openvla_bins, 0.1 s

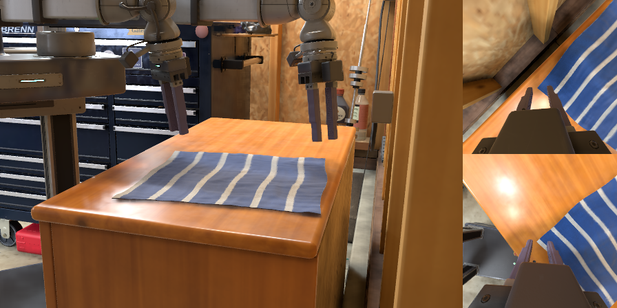R -107 -56 1016, 13 93 33, 56 21 -80, 30. L 177 -39 961, 8 99 10, -83 12 -54, 30. Camera 989, 1 -97 -24

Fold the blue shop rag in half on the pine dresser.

129 128 127 128 129 128 95 127 128 127 128 128 128 95
